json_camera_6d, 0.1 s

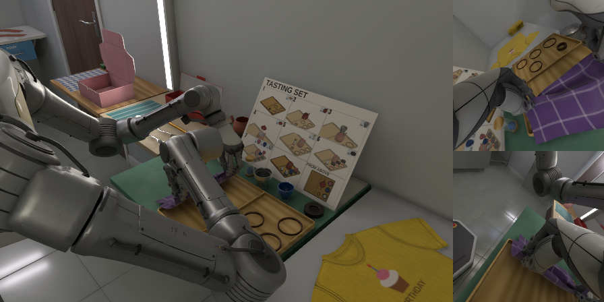R -135 124 1011, 1 85 53, -67 -38 63, 0, tips 16 36 134, 25 51 135, 7 50 135, -11 47 60. L 2 58 1114, 2 86 52, -67 -37 64, 0, tips 18 -49 133, 26 -65 135, 6 -66 134, -11 -47 60. Base. Camera 698, -2 -85 -52
{"right": {"position": [-0.135, 0.124, 1.011], "rotation": [-0.740, 0.363, -0.567, -0.673, -0.381, 0.634], "gripper": 0.000, "thumb": [0.016, 0.036, 0.134], "index": [0.025, 0.051, 0.135], "middle": [0.007, 0.050, 0.135], "ring": [-0.011, 0.047, 0.060]}, "left": {"position": [0.002, 0.058, 1.114], "rotation": [-0.740, 0.360, -0.568, -0.672, -0.370, 0.641], "gripper": 0.000, "thumb": [0.018, -0.049, 0.133], "index": [0.026, -0.065, 0.135], "middle": [0.006, -0.066, 0.134], "ring": [-0.011, -0.047, 0.060]}, "base": [0.000, 0.000, 0.000]}

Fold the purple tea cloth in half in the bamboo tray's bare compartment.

{"right": {"position": [-0.116, 0.149, 1.003], "rotation": [-0.740, 0.362, -0.567, -0.673, -0.379, 0.635], "gripper": 0.000, "thumb": [0.016, 0.043, 0.132], "index": [0.024, 0.047, 0.133], "middle": [0.006, 0.046, 0.132], "ring": [-0.011, 0.046, 0.060]}, "left": {"position": [0.020, 0.082, 1.106], "rotation": [-0.740, 0.364, -0.565, -0.672, -0.367, 0.643], "gripper": 0.000, "thumb": [0.018, -0.055, 0.131], "index": [0.025, -0.059, 0.134], "middle": [0.006, -0.065, 0.134], "ring": [-0.011, -0.047, 0.060]}, "base": [0.000, 0.000, 0.000]}
